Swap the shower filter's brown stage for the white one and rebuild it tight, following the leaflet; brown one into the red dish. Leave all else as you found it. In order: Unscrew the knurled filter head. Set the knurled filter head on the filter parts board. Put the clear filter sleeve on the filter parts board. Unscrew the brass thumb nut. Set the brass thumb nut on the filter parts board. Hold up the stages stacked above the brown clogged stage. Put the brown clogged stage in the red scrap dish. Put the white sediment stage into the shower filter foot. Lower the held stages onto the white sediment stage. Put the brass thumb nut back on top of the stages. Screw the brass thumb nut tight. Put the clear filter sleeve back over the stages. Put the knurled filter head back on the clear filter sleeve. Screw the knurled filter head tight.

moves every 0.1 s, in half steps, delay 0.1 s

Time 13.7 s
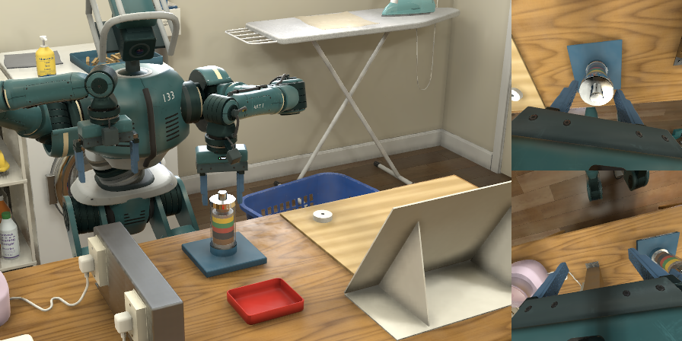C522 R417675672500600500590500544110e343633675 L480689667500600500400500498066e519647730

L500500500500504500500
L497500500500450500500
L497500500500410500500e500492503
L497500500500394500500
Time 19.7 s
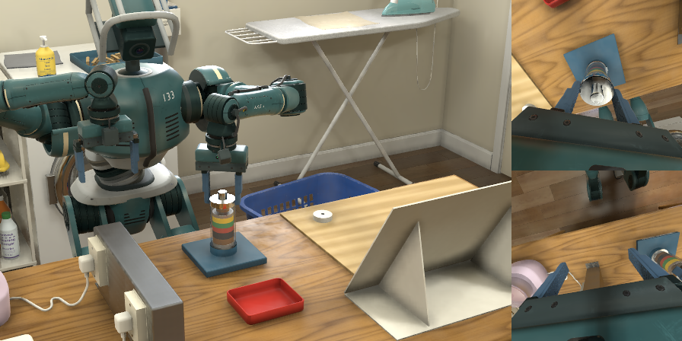C522 R417675672500600500590500544110e343633675 L480688667500600500401500513057e520648730

L497500500500410500500
L499500498500394500500e497486502
L499500498500392500490
L500500500502390499500
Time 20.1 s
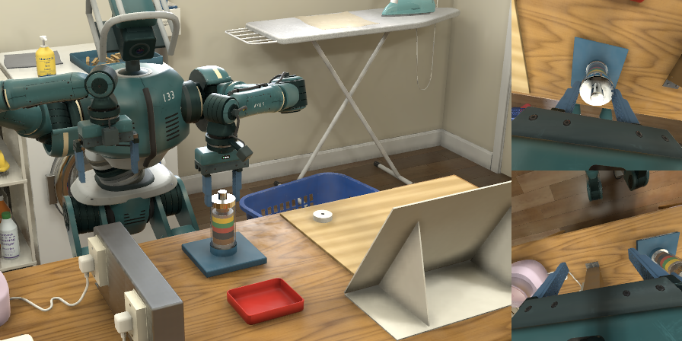C522 R417675672500600500590500544110e343633675 L480688667500600499414499449057e519646730

L500500500502390499500e497486502
L500500500502390499500
L501500502502390499500e495482503
L501500502502390499500
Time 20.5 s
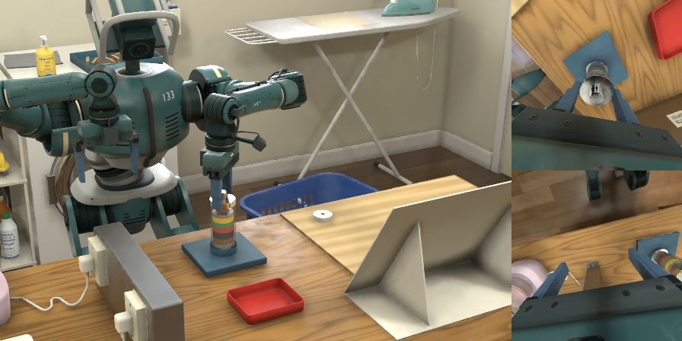C522 R417675672500600500590500544110e343633675 L479688667499600499479499402057e519643731

L501500502502392499500
L502500503502392499500e497488502
L502500503502392499500
L502500503502392499500e493480505
